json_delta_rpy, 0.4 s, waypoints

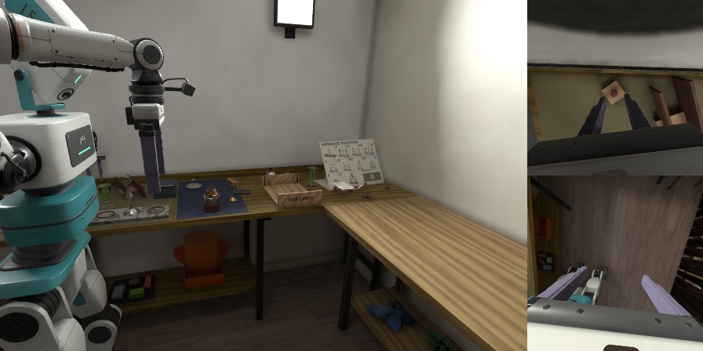R 380 -284 374, 0 0 -100, 0 -100 0, 128. L -78 771 66, 0 0 -100, 98 18 0, 43. Base. Camera 458 -927 569, 25 92 -30, 97 -26 1

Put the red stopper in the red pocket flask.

{"right": {"position": {"x": 0.0, "y": -0.1, "z": -0.1}}, "left": {"position": {"x": -2.8, "y": 4.8, "z": -31.3}}}
